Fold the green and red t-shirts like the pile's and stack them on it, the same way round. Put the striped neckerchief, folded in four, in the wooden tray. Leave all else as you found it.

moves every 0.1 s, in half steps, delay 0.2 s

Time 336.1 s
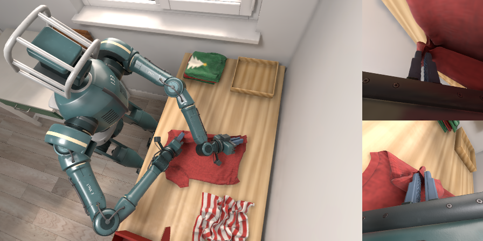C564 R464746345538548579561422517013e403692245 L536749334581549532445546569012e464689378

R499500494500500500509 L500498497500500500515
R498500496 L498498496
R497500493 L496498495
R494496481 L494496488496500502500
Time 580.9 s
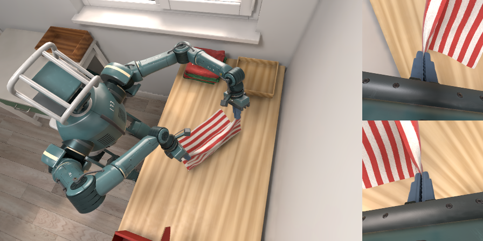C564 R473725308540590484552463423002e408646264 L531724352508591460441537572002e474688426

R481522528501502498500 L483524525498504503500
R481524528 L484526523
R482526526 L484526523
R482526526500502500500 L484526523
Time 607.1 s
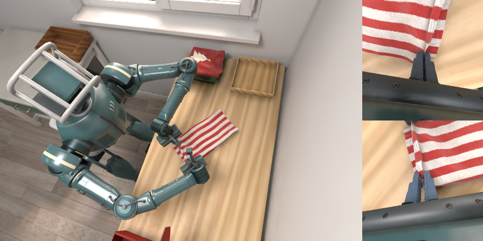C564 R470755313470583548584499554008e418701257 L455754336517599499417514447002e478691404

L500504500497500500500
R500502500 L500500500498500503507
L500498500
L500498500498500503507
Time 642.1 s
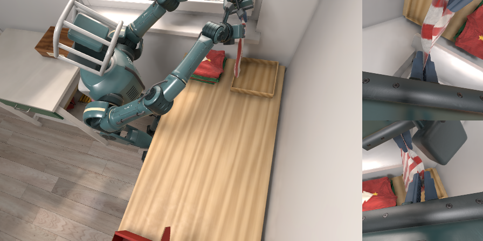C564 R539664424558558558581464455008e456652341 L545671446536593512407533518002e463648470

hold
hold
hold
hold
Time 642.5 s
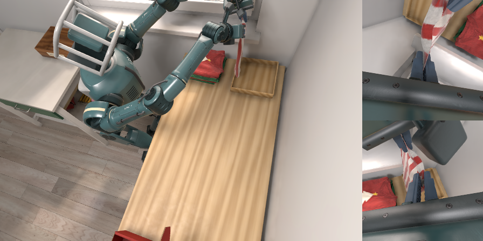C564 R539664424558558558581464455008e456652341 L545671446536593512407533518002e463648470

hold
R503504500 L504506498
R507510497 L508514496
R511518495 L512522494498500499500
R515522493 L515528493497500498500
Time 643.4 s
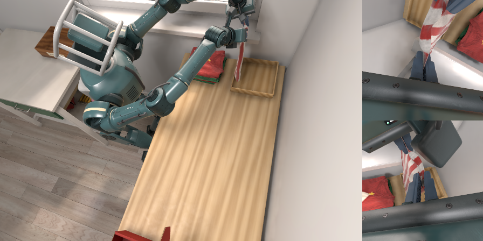C564 R542668422558557558581464455008e457655341 L548677444537592510408535517002e465651470

R519538494499502494500 L521538495496502495500
R519538494499502494500 L521538495496502495500
R519540494499502494500 L520538492497502493500
R520538492497504493500 L520538492496500492500
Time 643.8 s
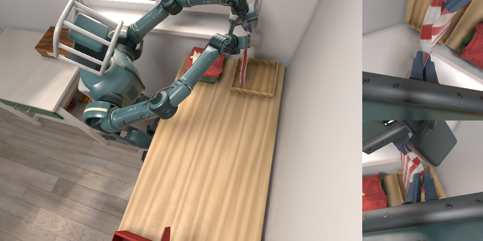C564 R546676421560556557580461454008e459659340 L553685443539592508409538517002e466655472

R522536493499504492500 L521538495496500492500
R523536494499504492500 L523536494496502492500
R523536494499504492500 L525536493496502492500
R522534493499504492500 L526534491497500491500
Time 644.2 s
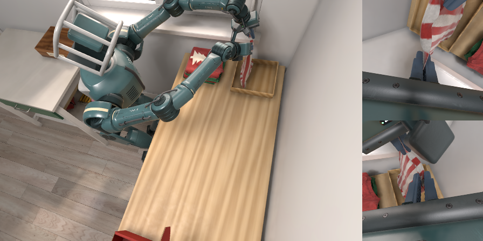C564 R550684419564554555577456453008e460663339 L557693441544590505411543516002e468659474

R523534492499504492500 L525534493499500492500
R525534493499504492500 L526534491497502491500
R525536493499502492500 L526534491496502492500
R525536493499504492500 L525534493496502492500
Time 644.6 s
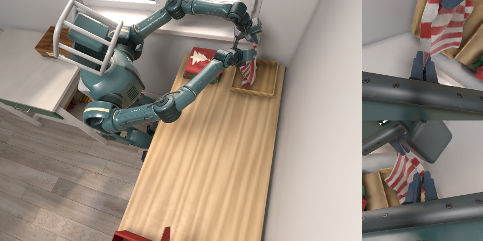C564 R555692418569550552573451451008e462666339 L562701440549587503414548516002e470663474

R523534492499504492500 L524534490497500491500
R522534493497504491500 L525534493497500491500
R525534493497504491500 L525536493499502492500
R525536493499504492500 L525536493497502491500
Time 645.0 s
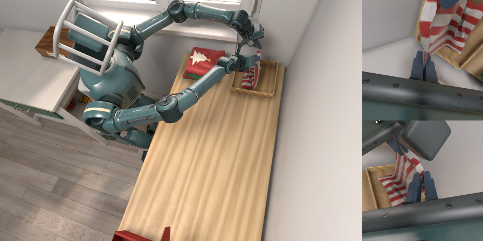C564 R560700416573547550568447450008e463670341 L568709438554584500417554515002e471668473

R522536493499504492500 L525536493497500491500
R522534493499504492500 L525534493497500491500
R522534493499504492500 L525534493498502489500
R523534492499504492500 L525536493498502489500
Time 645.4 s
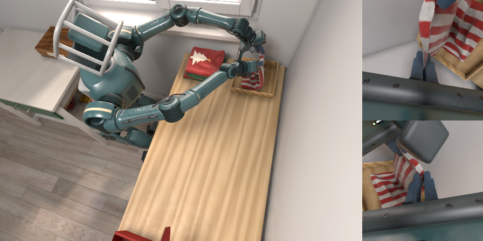C564 R565707415577543547563441449008e464675344 L573716436559580498421559514002e473673472

R523536494499504492500 L525536493497500491500
R522534493499504492500 L523536492497500491500
R519530494499502492500 L521530495499500492500
R517526493499502492500 L518524495497502493500
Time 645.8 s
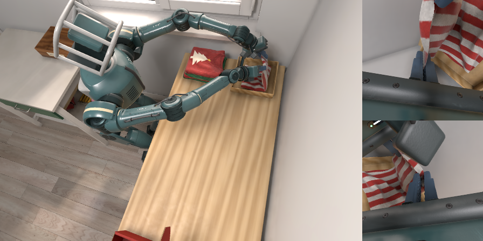C564 R570715413581538544558437448008e465681347 L578724434565576496425565514002e474678470

R512520496 L513518495499502494500
R508514499500502497500 L508512499
L503506500500500497500
hold
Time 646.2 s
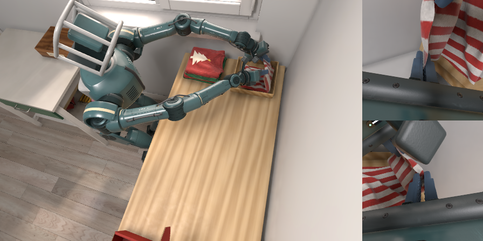C564 R574721412584535543554434448008e465687351 L582730433569572494429569513002e475683467

hold
L500500500
hold
hold
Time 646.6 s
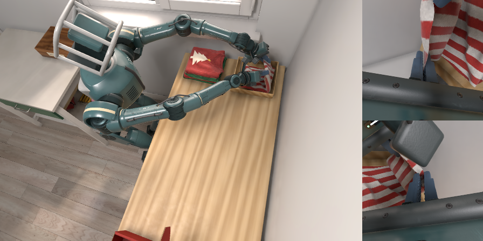C564 R574721412584534542553433448008e465688351 L582730433570572494429570513002e475683467

hold
R497504500500500503500 L497502500502500501500
R492508501501498506500 L493504503500500503500
R485510504501496508500 L491508503500498503500
R481514506502496511500 L487510505501498506500
R475518507502494514500 L484512506503500507500
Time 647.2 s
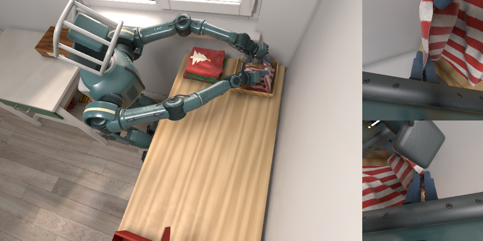C564 R573722412583535543555435448008e465687351 L582731433569572494429569513002e475683467

R474522509502494514500 L484514506503500507500
R474522509501494516500 L485516504501500506500
R475524507503494517500 L485516504500500507500
R475524507503492517500 L484518506500500507500
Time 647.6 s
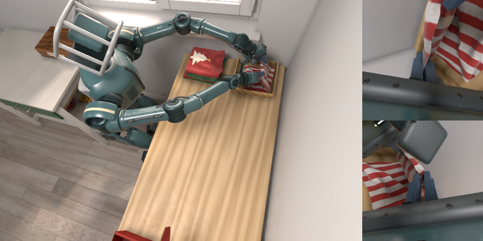C564 R569725414578542546562441449008e465686348 L578733434566575496426566514002e475683470

R477526508501492516500 L485518504500500507500
R477526508501494516500 L487520505500500507500
R477528508501494516500 L487520505500500507500
R478528507501494516500 L485520507501500508500
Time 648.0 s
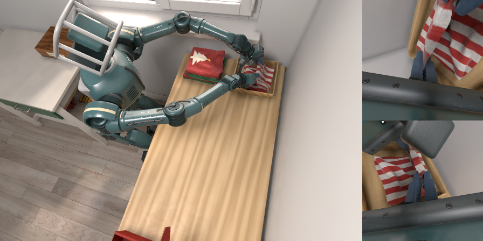C564 R564730415570550551571449451008e465689345 L575737435562578496423562514002e474683472

R481528506501494516500 L485520507
R481528506501494516500 L487522505501500506500
R480528508501494516500 L487522505500500507500
R481528506502494514500 L487522505500500507500
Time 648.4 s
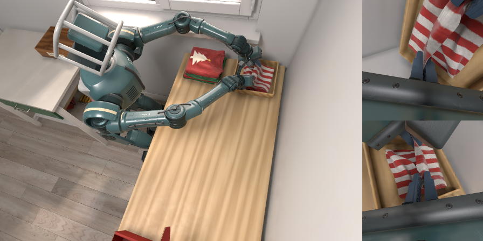C564 R559736417562557554578458454008e465693344 L572741437558581496420558514002e474684473

R483530507502494514500 L487524505500500507500
R484532506501494516500 L488526504
R484530506501494516500 L489524505499500504500
R488526504501496513500 L492522504499500504500
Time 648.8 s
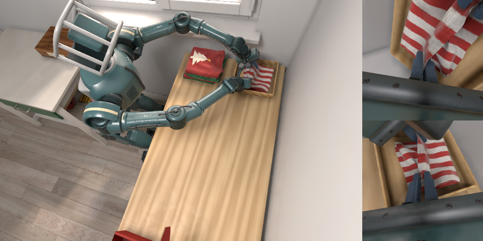C564 R555742418553562558584468457008e465697345 L569746438554584496417554515002e474686474

R491522503502496511500 L493518503499500504500
R493518503501498508500 L496514502
R494512501501498506500 L496508502e500494500
L499504502
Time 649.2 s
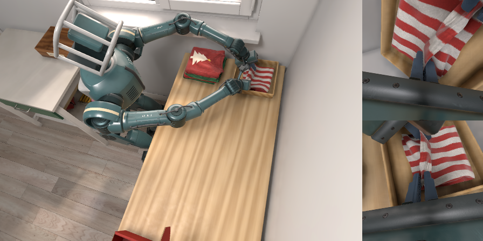C564 R553748420544566561589477460008e464701349 L568751438551586496415551514002e474688475

R500502500
hold
hold
hold
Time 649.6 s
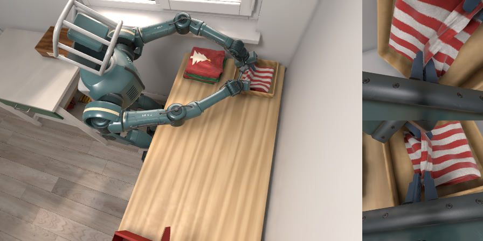C564 R552750420542567561590479461008e464702351 L567752439551586496415551514002e474687475

hold
hold
R501500496 L501500498
hold
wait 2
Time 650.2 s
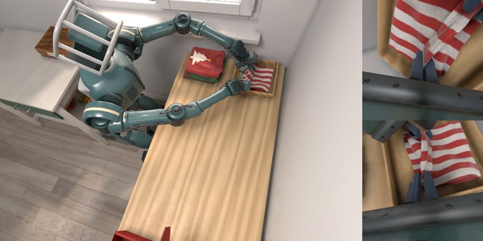C564 R552750420542567561590479461008e464702351 L567752439551586496415551514002e474687475

hold
L497498500500500503510
R499500502500500500506 L496498502499500504507
L496496502499500504500
R499500502500500500507 L494498501500500507505
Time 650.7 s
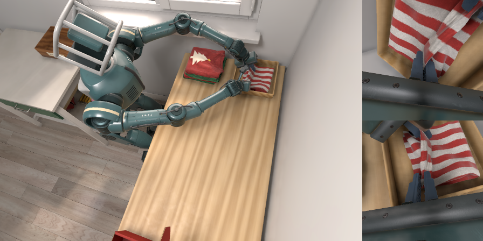C564 R552750419542567561590479461008e464702350 L567752439550586496415550515007e474687475

R498502499 L496498499
R498502499500500500507 L496500499499500504509
L496500499501500506500
L496498499501500506507
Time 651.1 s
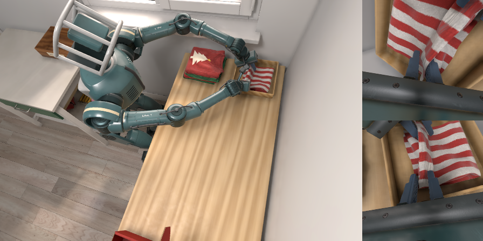C564 R552750419542567561590479461025e464702350 L566752439547588496413547514018e474687474

R498492496 L493498500502500504500
R495484489500500500504 L492498501504498505507
R495480482499500502500 L492496501504498505500
R495484482 L493496500505500503507
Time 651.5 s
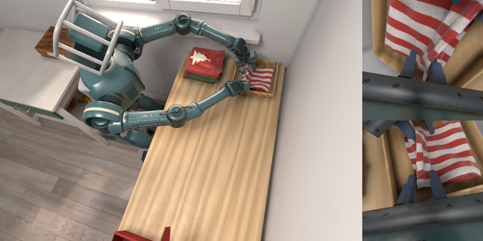C564 R551749419542567561590479461031e464701349 L565751439544590497411543515030e474687473

R496482485 L493498503505500503500
R496480485502498501504 L493498503505498506507
R495480482 L492498501505498506500
R494482484 L493498500505498503500
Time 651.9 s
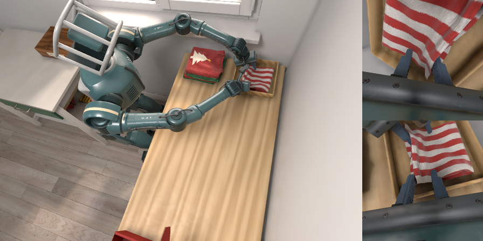C564 R550745416542567561590480461035e465698343 L563751439541591501410540516044e474686472

R495482487497500500500 L494496501503500502500
R495482487497500500504 L496492499503500502500
R491478482496500502500 L496486499502500504500
R487472476496500502503 L493480500504500505503
